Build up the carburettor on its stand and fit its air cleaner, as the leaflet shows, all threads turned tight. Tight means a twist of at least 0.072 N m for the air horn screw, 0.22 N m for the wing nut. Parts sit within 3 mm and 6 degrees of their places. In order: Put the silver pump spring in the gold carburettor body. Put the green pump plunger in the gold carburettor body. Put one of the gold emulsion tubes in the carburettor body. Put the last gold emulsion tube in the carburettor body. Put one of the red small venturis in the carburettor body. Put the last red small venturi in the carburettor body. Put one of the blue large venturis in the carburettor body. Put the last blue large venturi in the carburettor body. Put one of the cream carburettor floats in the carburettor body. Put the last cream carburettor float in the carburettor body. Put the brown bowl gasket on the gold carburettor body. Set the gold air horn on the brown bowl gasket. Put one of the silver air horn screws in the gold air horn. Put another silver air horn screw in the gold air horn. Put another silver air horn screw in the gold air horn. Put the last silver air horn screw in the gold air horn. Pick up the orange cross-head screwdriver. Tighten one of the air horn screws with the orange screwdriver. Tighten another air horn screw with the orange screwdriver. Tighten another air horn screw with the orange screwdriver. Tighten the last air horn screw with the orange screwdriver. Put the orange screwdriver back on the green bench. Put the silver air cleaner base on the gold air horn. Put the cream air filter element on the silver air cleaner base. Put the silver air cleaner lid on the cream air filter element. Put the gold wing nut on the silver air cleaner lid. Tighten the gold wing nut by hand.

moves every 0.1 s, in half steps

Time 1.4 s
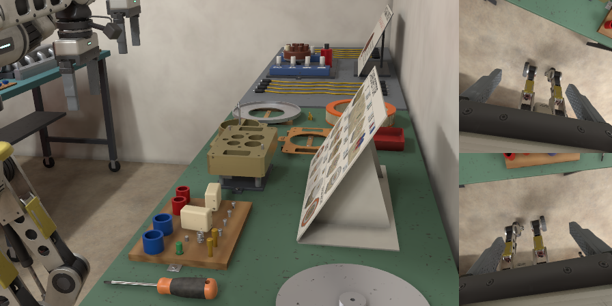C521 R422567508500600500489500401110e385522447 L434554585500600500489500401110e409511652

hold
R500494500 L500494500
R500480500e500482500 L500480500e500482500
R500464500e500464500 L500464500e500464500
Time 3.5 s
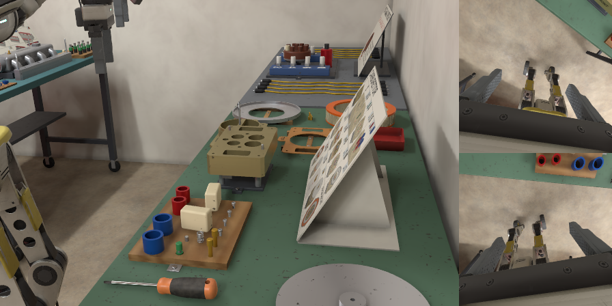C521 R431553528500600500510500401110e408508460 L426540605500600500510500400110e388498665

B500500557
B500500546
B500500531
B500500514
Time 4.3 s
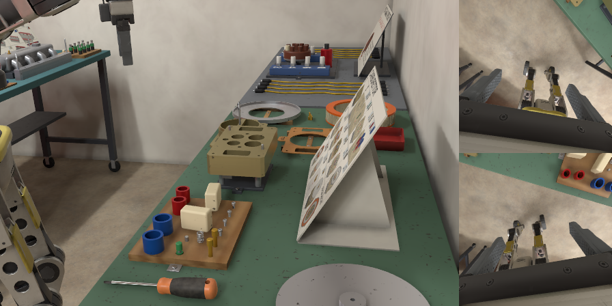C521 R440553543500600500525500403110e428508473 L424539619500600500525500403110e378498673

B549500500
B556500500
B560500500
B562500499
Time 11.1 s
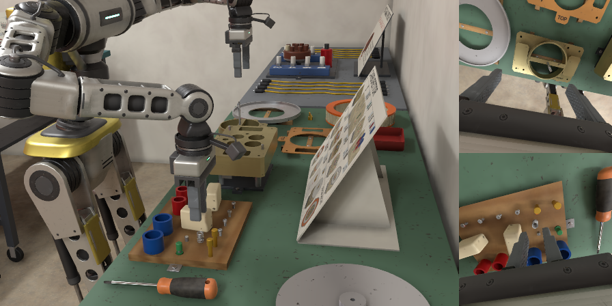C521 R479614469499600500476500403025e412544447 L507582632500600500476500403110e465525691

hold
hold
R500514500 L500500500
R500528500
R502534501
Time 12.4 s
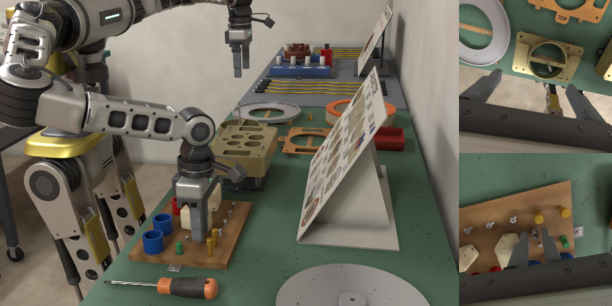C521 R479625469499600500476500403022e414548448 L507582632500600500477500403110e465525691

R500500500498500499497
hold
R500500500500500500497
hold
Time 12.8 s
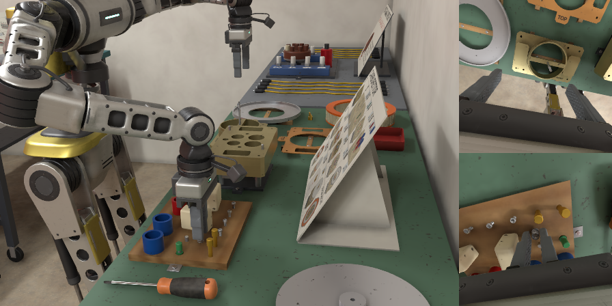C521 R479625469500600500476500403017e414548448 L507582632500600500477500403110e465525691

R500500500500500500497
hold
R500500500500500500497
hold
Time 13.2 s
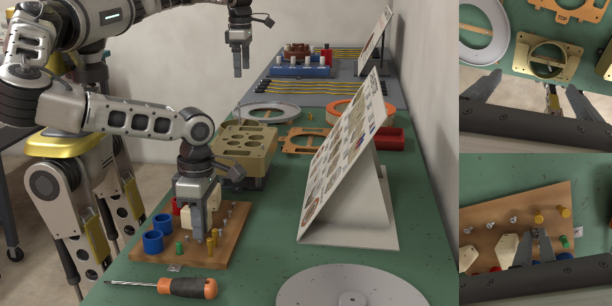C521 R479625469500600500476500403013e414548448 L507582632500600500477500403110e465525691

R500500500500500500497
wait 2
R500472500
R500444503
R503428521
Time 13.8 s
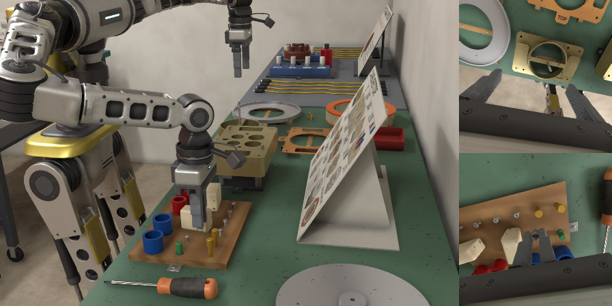C521 R479617470500600500476499403013e413546448 L507582632500600500477500403110e465525691

R509428543
R513444570
R515468592e550498512
R517478599
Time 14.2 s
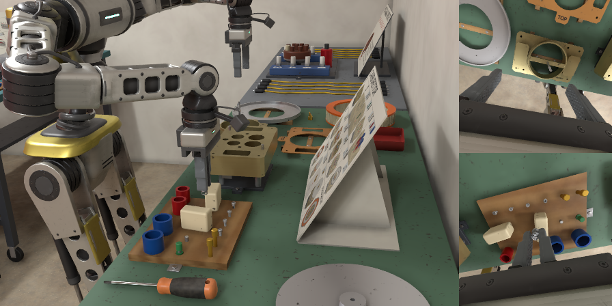C521 R482606487500600499476499403013e419544449 L507582632500600500477500403110e465525691

R517480599
R517480599
R517478599
R517478599
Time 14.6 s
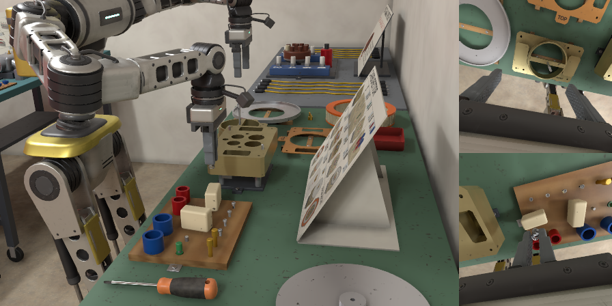C521 R485601509500600499476499403013e434546456 L507582632500600500477500403110e465525691

R516480601
R517480599
R517478599
R517478599
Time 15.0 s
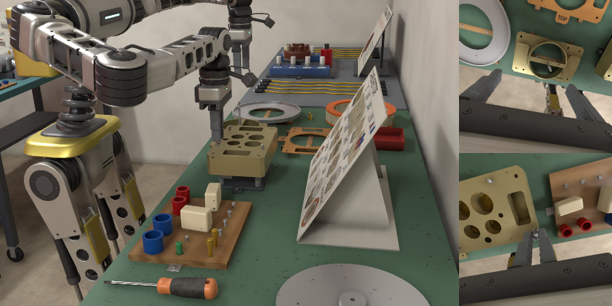C521 R489597531500600499476499403013e450547468 L507582632500600500477500403110e465525691

R517480599
R517480599
R515484592
R511506566
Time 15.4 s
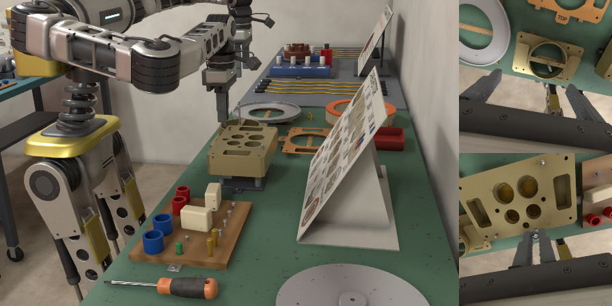C521 R492593552500600499476499403013e463546485 L507582632500600500477500403110e465525691

R507532539
R502544517
R502542504
R500526500
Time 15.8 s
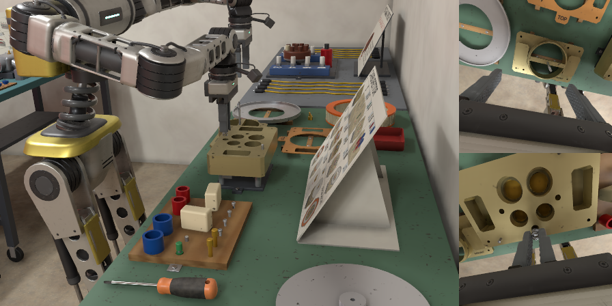C521 R493602556499600499476499403013e464550490 L507582632500600500477500403110e465525691

hold
hold
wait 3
R500500497
hold
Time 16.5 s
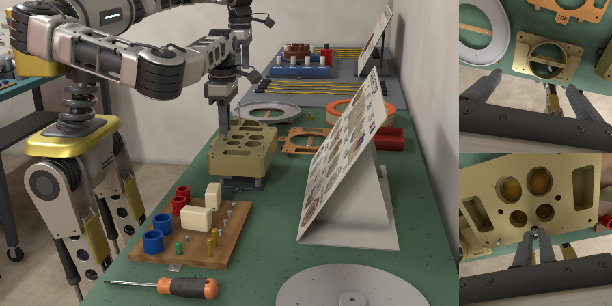C521 R493602555500600500476500403013e464550489 L507582632500600500477500403110e465525691

hold
hold
R500502503
R502506504
R500508503
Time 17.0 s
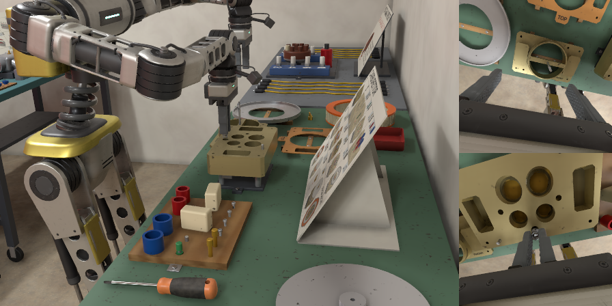C521 R493603556500600500476500403013e464551490 L507582632500600500477500403110e465525691

R500510500
R500510500
R500510500
R500512500
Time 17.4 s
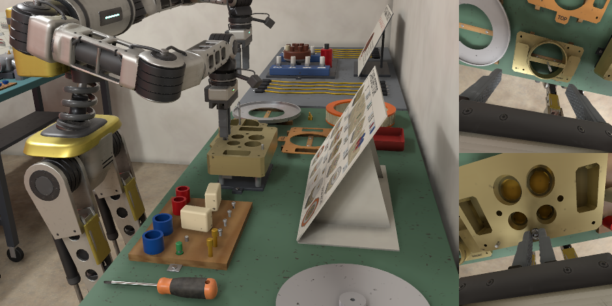C521 R493605556500600500476500403013e464552490 L507582632500600500477500403110e465525691

R500512500
R500508500
hold
hold
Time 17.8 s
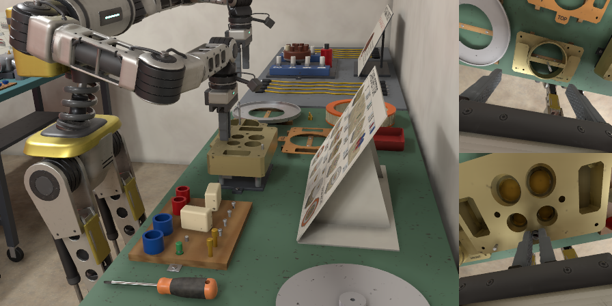C521 R493607556500600500476500403013e464552490 L507582632500600500477500403110e465525691

R500500500500500500505
hold
hold
hold
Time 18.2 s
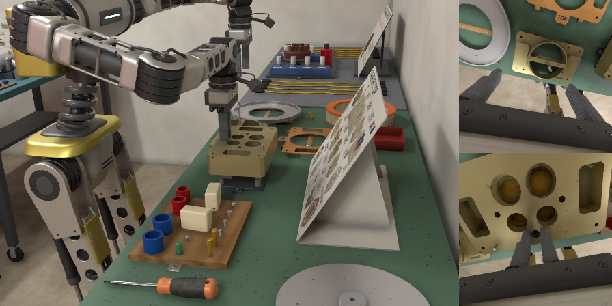C521 R493607556500600500476500403018e464552490 L507582632500600500477500403110e465525691

R500498500
R500482500
R500458497
R494460472
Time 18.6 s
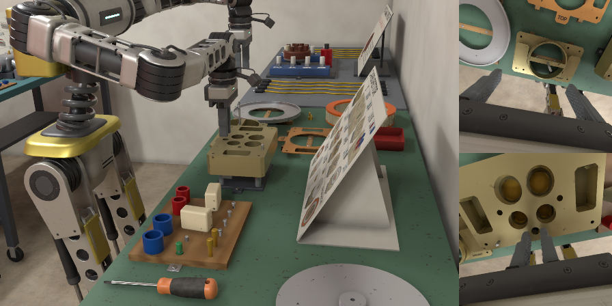C521 R493602556500600500476500403018e464550489 L507582632500600500477500403110e465525691

R484480438
R477498414
R476510406500500500503
R476518406
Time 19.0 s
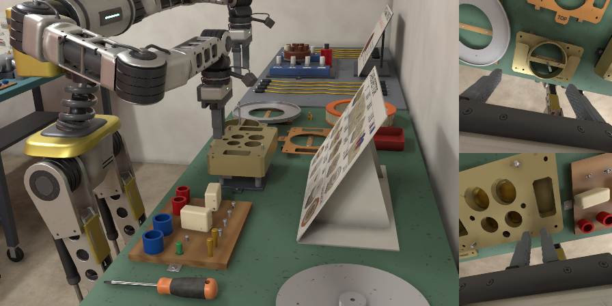C521 R489600538500600500476500403021e455549474 L507582632500600500477500403110e465525691

R475518407
R475518407
R476518406
R478518407
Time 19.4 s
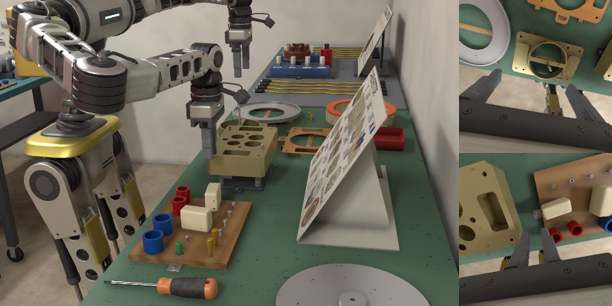C521 R483605517500600500476500403021e440548460 L507582632500600500477500403110e465525691

R477518409
R475518407
R476516406500500500503
R476516406
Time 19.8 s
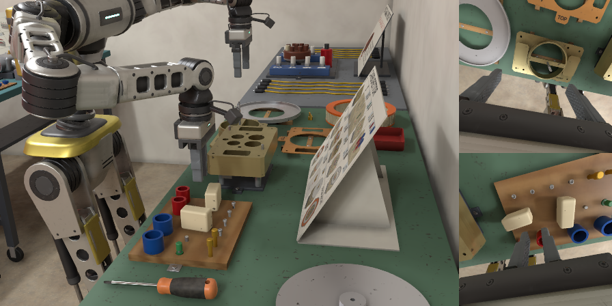C521 R478608497500600500476500403024e423545451 L507582632500600500477500403110e465525691

R476518406
R476518406
R475518407
R477516409
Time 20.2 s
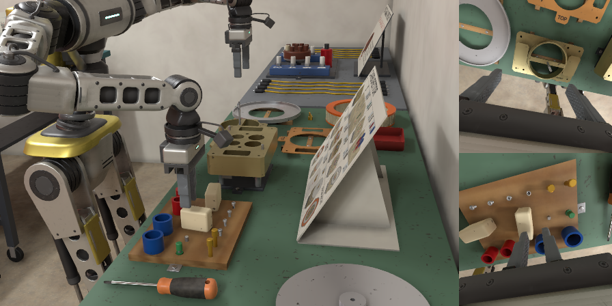C521 R473612476500600500476500403024e409542446 L507582632500600500477500403110e465525691

R477516409
R482520428
R488524454
R493520476
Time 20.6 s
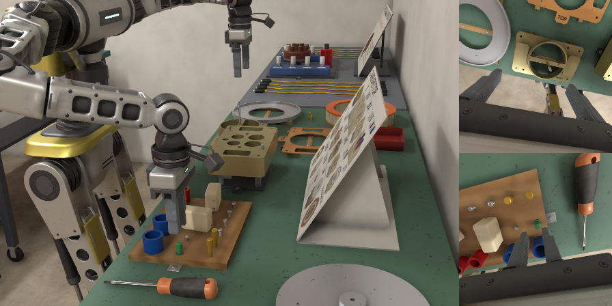C521 R469617460500600500476500403024e402541446 L507582632500600500477500403110e465525691

hold
hold
hold
hold
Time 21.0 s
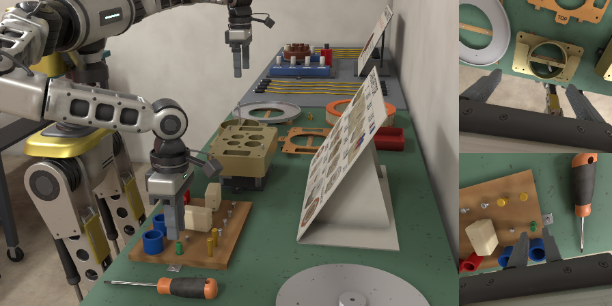C521 R469618459500600500476500403024e402541446 L507582632500600500477500403110e465525691

R502516501
R503530503
R503536505
R503532505
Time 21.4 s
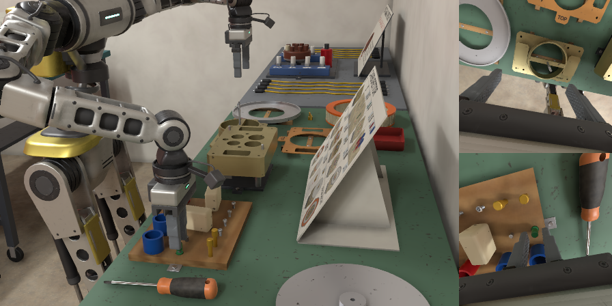C521 R470624460500600500476500403024e403543446 L507582632500600500477500403110e465525691

R502520501
hold
R500500500
R500500500500500500495
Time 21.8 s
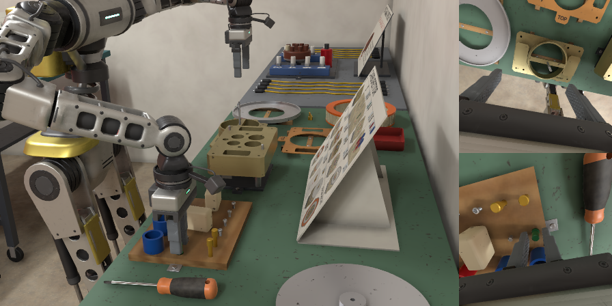C521 R470626460500600500476500403024e404544446 L507582632500600500477500403110e465525691

R500500500
R500500500500500500495
hold
R500500500500500500496
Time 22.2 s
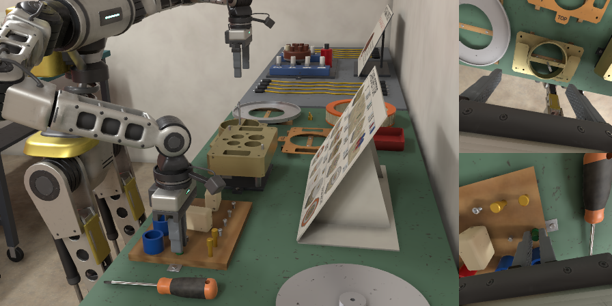C521 R470626460500600500476500403012e404544446 L507582632500600500477500403110e465525691

hold
R500500500500500500497
hold
R500500500500500500497
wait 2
R500484500
R500468500
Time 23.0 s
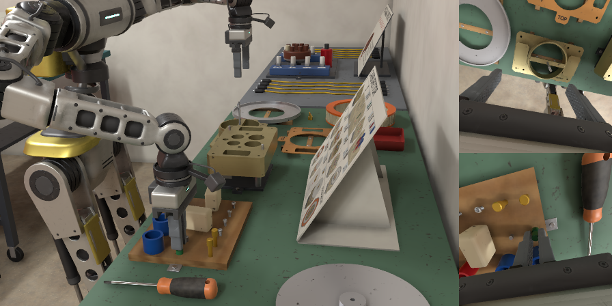C521 R470623459500600500476500403011e404544446 L507582632500600500477500403110e465525691

R500454500
R502446507
R511446534
R516452565
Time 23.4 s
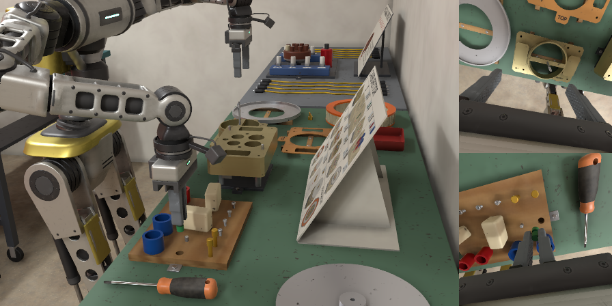C521 R471612465500600500476500403011e403541446 L507582632500600500477500403110e465525691

R521464585e537498502
R523474591
R524478594
R525478596
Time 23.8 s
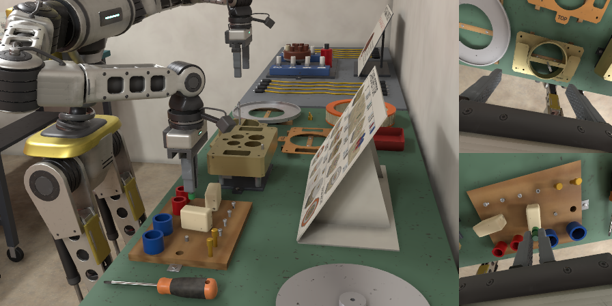C521 R476606485500600500476500403011e413542447 L507582632500600500477500403110e465525691

R525478596
R524478594
R524480594
R524480594
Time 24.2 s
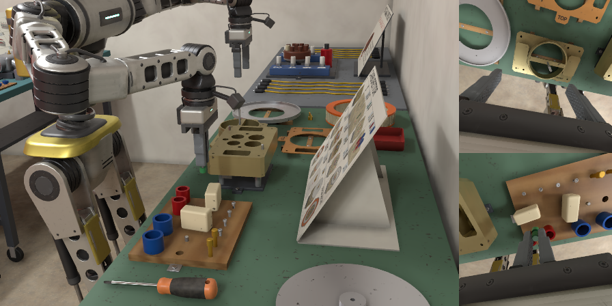C521 R481601506500600500476500403011e430545453 L507582632500600500477500403110e465525691

R525478596
R525478596
R524478594
R524478594
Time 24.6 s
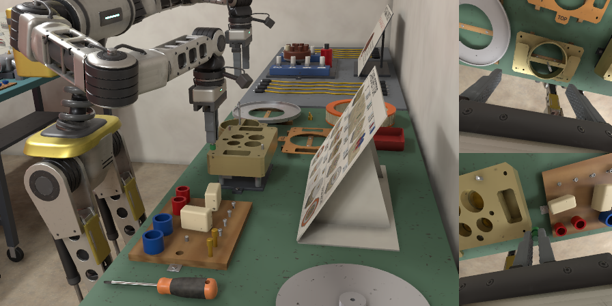C521 R486596528500600500476500403011e447546465 L507582632500600500477500403110e465525691

R524478594
R524478594
R524480594
R521486587
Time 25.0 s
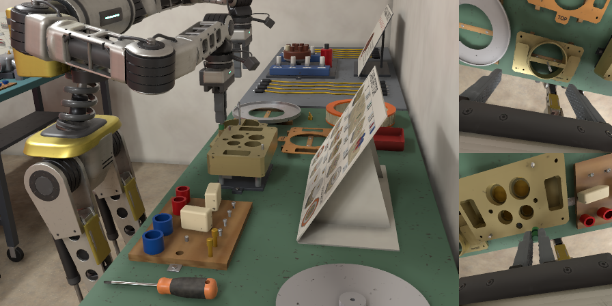C521 R491592549499600500476499403011e461545481 L507582632500600500477500403110e465525691

R515508561
R509530533
R504542514
R499542504
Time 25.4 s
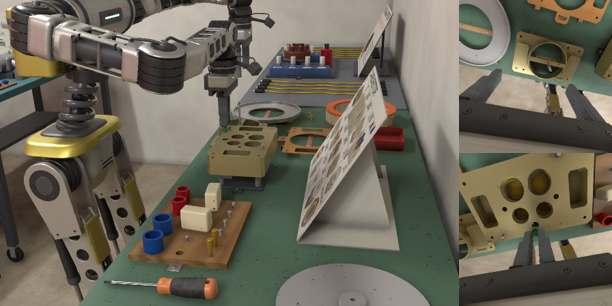C521 R493598556500600500476500403011e465547490 L507582632500600500476500403110e465525691

R500526500
hold
hold
hold
R500502500
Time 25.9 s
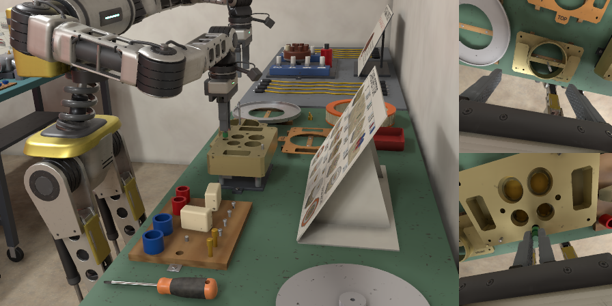C521 R493600556500600500476500403011e464549489 L507582632500600500477500403110e465525691

R500504500
R500508500
R500510500
R500510500
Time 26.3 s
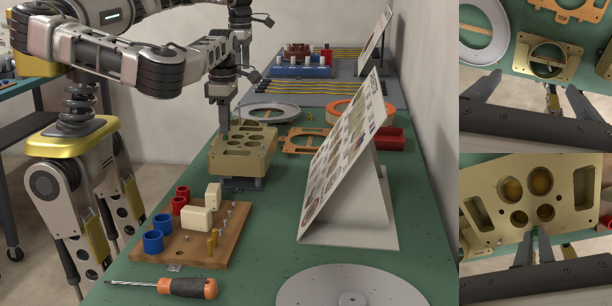C521 R493602556500600500476500403011e464550489 L507582632500600500477500403110e465525691

R500510500
R500512500
R500510500
R500506500
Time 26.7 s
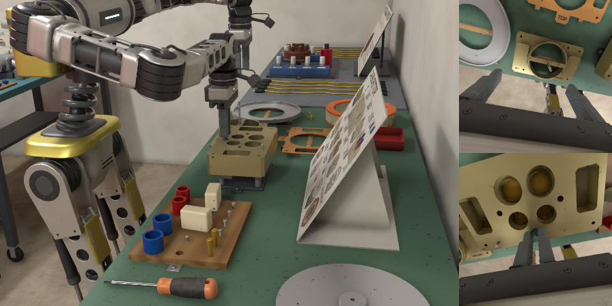C521 R493604556500600500476500403011e464551490 L507582632500600500477500403110e465525691

hold
hold
R500502500500500500506
hold
R500500500
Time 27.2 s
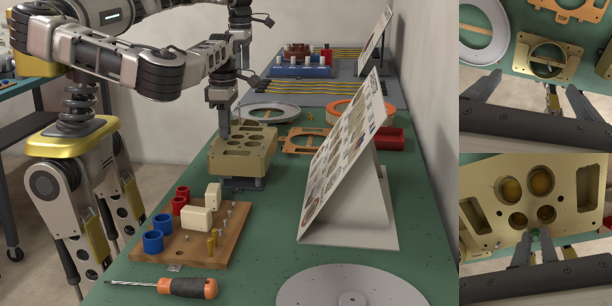C521 R493605556500600500476500403017e464551490 L507582632500600500477500403110e465525691

hold
R500494500
R500472497
R499454489
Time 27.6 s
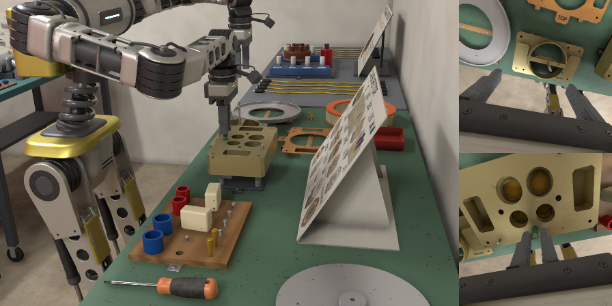C521 R493600555500600500476500403017e464550489 L507582632500600500477500403110e465525691

R496466455500508500500
R494490422500518500500
R493506404500520500500
R493514401500520500503
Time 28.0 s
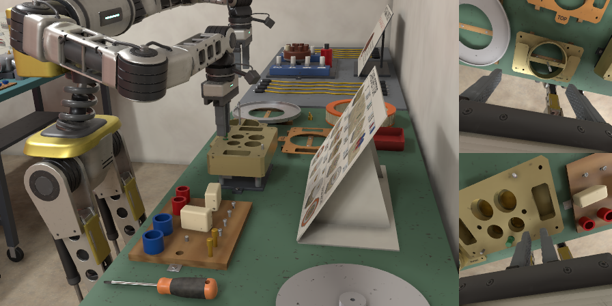C521 R492599538500600500464500407019e458547477 L507582632500600500477500403110e465525691

R492518403500520500500
R490520401500520500500
R492518400500520500500
R492518403499520502500
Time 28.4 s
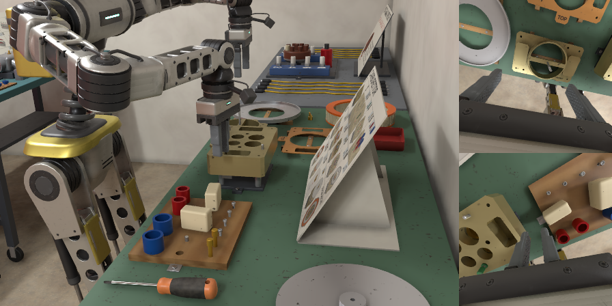C521 R490603516500600500450500413020e444548463 L507582632500600500477500403110e465525691

R492518403499520502500
R493518401500520500503
R493518401500520500500
R492518403500520500500
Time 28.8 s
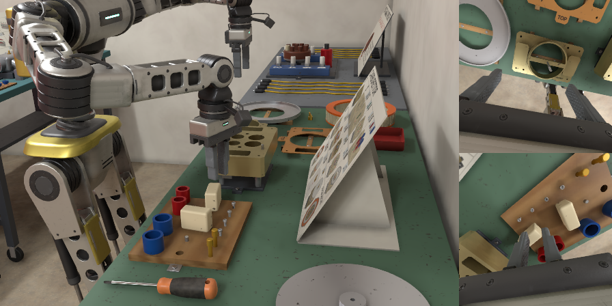C521 R489607494500600500437500422023e431547454 L507582632500600500477500403110e465525691

R492516403500520500500
R492518403500522500500
R493518401500522500500
R492518408498518499500
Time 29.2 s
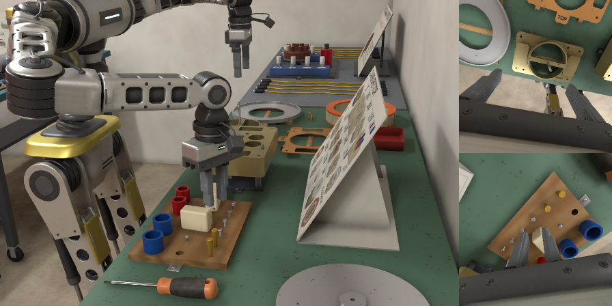C521 R487611472500600501425501433023e420545449 L507582632500600500477500403110e465525691

R495522434498512499500
R498524462499508502500
R498514483499504502500
hold
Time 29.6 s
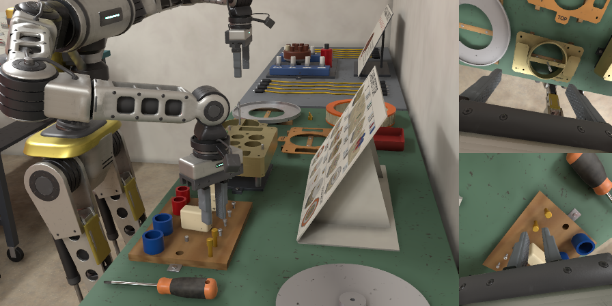C521 R486614464500600500422500437023e418546449 L507582632500600500477500403110e465525691

R500500500
hold
hold
R500502500
R500516500
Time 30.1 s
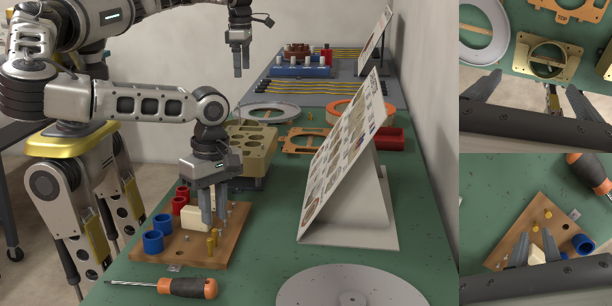C521 R487615464500600500422500437023e417546449 L507582632500600500477500403110e465525691

R500530500
R500534500
R500530500
R499518502
